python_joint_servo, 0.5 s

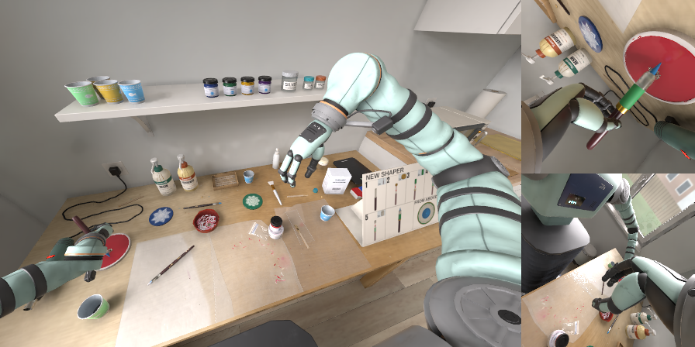R joints 62 71 -23 116 -90 110 107, 349 -195 426, 0 0 -100, -21 98 0, 33, tips 13 16 104, 20 62 105, 5 62 105. L joints 51 62 -78 86 8 -60 38, 587 423 111, 47 81 -33, -79 56 26, 10, tips 13 -26 106, 18 -50 103, 4 -48 101. Torso joints 297. Base. Camera 115 -27 674, 71 -24 -66, -30 -95 2
right.servo_j([1.083, 1.247, -0.407, 2.025, -1.570, 1.919, 1.875])
right.gripper.move(0.033)
right.move_thumb(0.013, 0.016, 0.104)
right.move_index(0.020, 0.062, 0.105)
right.move_middle(0.005, 0.062, 0.105)
left.servo_j([0.882, 1.077, -1.358, 1.503, 0.142, -1.051, 0.669])
left.gripper.move(0.010)
left.move_thumb(0.013, -0.026, 0.106)
left.move_index(0.018, -0.050, 0.103)
left.move_middle(0.004, -0.048, 0.101)
torso.move(0.297)
base.move(0.000, 0.000, 0.000)

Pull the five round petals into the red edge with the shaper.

left.servo_j([0.860, 1.083, -1.351, 1.534, 0.131, -1.079, 0.685])
left.gripper.move(0.000)
left.move_thumb(0.014, -0.046, 0.099)
left.move_index(0.018, -0.041, 0.101)
left.move_middle(0.004, -0.041, 0.098)
